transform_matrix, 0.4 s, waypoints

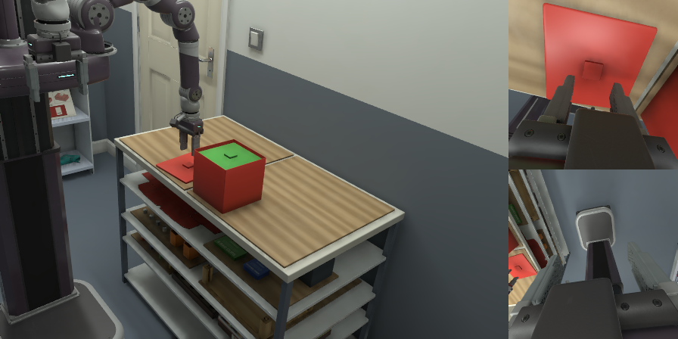R 349 -19 1258, 0 0 -100, 0 -100 0, 94. L 69 531 868, 0 1 -100, 99 11 0, 53. Base. Camera 1354 -373 1619, -64 62 -46, 66 75 9
right matrix: 1.000 0.000 -0.001 0.349 0.000 -1.000 -0.002 -0.019 -0.001 0.002 -1.000 1.258; gripper: 0.094
left matrix: -0.112 0.994 0.004 0.069 0.994 0.112 0.007 0.531 0.006 0.005 -1.000 0.868; gripper: 0.053
base: 0.000 0.000 0.000

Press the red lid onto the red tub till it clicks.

right matrix: 1.000 0.000 -0.002 0.349 0.000 -1.000 -0.003 -0.018 -0.002 0.003 -1.000 1.259
left matrix: -0.112 0.994 0.004 0.070 0.994 0.112 0.007 0.532 0.006 0.005 -1.000 0.864
